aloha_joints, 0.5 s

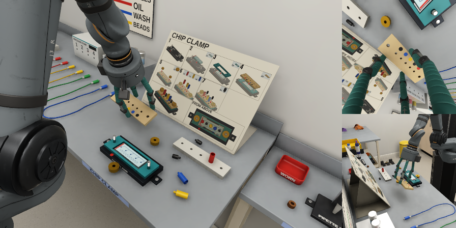R joints 75 -38 17 123 -26 21 -47, 406 -429 91, 24 -33 -91, -34 85 -40, 79. Torso joints 695. Base. Camera -195 -233 502, 72 -39 -57, -40 -91 10
[1.316, -0.659, 0.299, 2.143, -0.456, 0.360, -0.826, 0.61, 0.695, 0.000, 0.000, 0.000]

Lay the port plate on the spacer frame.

[1.529, -0.763, 0.166, 2.214, -0.223, 0.637, -1.313, 0.56, 0.695, 0.000, 0.000, 0.000]
